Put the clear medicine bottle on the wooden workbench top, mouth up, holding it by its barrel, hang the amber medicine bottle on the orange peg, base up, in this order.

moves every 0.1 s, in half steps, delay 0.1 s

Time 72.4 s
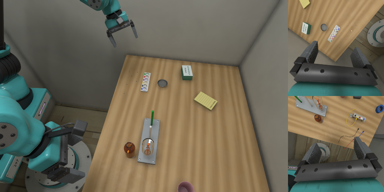C553 R455612286544590497529483406094 L479618418535591476407530478094

hold
R507506503
R516514510502500502500
R531526519503500506500
R545540530503500508500
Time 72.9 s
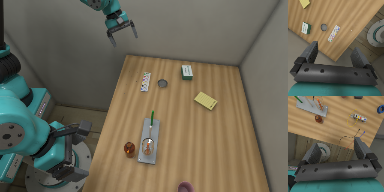C553 R457614287543590498529484406094 L479618418535591476407530478094

R558552538505502507500
R567556542507502507500
R569560544507502507500
R569560544507504505500
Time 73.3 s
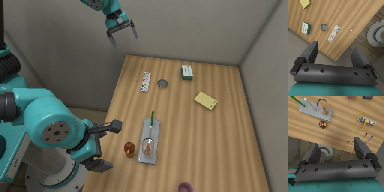C553 R471626295538593502529490405094 L479618418535591476407530478094

R569560544507504505500
R569558544507504503500
R567556542508504501500
R563552539508504501500
